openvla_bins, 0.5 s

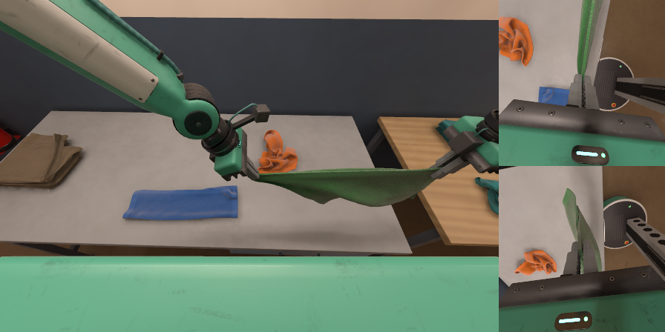R 444 14 442, -9 59 80, 0 80 -59, 6. L 10 18 453, 47 51 72, 0 81 -58, 3. Base. Head 0 54. Camera 1538, 0 -58 -81

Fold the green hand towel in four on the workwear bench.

129 129 128 128 128 128 17 128 128 128 128 128 128 0 128 128 128 128 128
